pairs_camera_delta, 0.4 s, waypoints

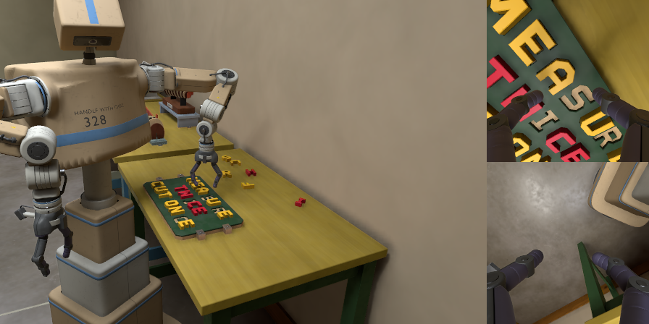R -464 247 967, -5 93 36, 21 -34 92, 59, tips 0 -38 146, 0 37 146. L -153 87 1581, -6 93 36, 99 9 -8, 59, tips 0 38 146, 0 -38 146. Base. Camera 701, 5 -93 -36

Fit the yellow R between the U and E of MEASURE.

R: position x=+0 y=+0 z=+0 grip=+1 thumb thumb_x=+0 thumb_y=+0 thumb_z=+0 index index_x=+0 index_y=+1 index_z=+0 | L: position x=+34 y=-42 z=+118 rotation rx=-2.4 ry=+35.5 rz=+13.7 grip=-1 thumb thumb_x=+0 thumb_y=+0 thumb_z=+0 index index_x=+0 index_y=+0 index_z=+0 | base forward=+0 left=+0 turn_left=+0.0
